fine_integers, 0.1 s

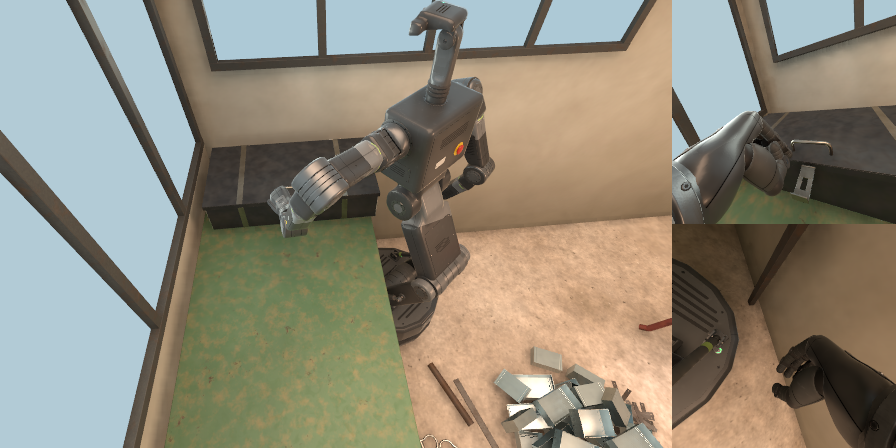R 67 -297 493, -27 -8 -96, 96 -4 -27, 16, tips 15 31 125, 21 62 126, 4 62 125, -13 62 122, -27 65 110. L 236 395 1032, 41 -50 -76, -88 0 -48, 0, tips 21 -44 80, 17 -47 124, 7 -44 75, -10 -40 66, -22 -39 60. Base. Camera -495 885 1933, 46 -45 -77, -70 -71 0
6693,-29731,49327,-21357,-20834,3822,1589,1529,3134,12454,2108,6213,12551,377,6233,12548,-1266,6238,12170,-2727,6450,10958,23623,39526,103194,19197,-22087,10782,0,2122,-4410,8041,1736,-4698,12425,652,-4363,7457,-1019,-4028,6647,-2230,-3896,5970,0,0,0

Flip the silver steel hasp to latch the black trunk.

6704,-29736,49325,-21354,-20831,3835,1575,1483,3067,12417,2105,6198,12547,384,6266,12535,-1268,6234,12173,-2722,6447,10960,23691,39415,101815,19194,-22095,10787,0,2139,-4418,8046,1716,-4801,12456,649,-4304,7529,-1021,-4028,6637,-2245,-3865,6044,-9,6,5
